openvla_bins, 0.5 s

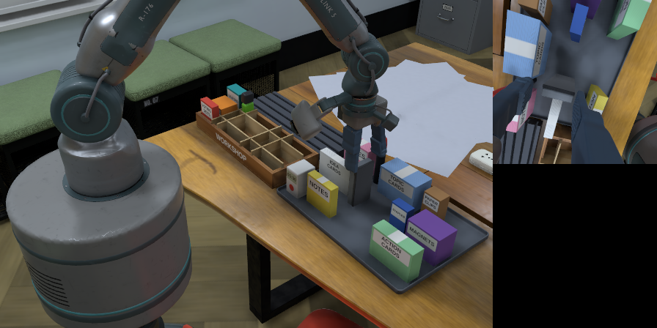R 229 0 1157, 3 81 58, -83 34 -44, 65. Base. Camera 1556, -3 -81 -58

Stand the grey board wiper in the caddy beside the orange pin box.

130 134 134 128 128 128 184 128 128 128
